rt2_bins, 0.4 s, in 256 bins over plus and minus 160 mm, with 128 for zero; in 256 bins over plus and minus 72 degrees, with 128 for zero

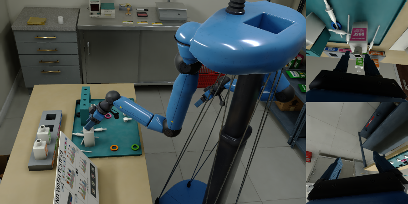R 211 -215 129, 52 0 -85, 0 100 0, 94. L 497 429 143, 45 38 -81, -64 77 0, 45. Base. Camera -500 1137 1160, 51 -63 -58, -74 -67 7

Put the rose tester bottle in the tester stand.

0 128 128 128 128 128 128 0 130 130 118 128 127 128 133 128 128 128
